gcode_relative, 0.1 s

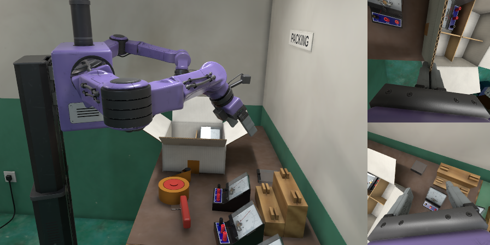R 508 -289 279, 61 13 -78, 20 -98 0, 82. L 471 272 216, -10 -26 -96, -36 -89 28, 7. Base. Camera 63 -1099 601, 28 90 -32, 96 -29 1

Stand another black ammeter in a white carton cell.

T2 G91 G1 X-2.4 Y-6.1 Z0.7 A3.6 B-1.5 C-0.2 S6.2
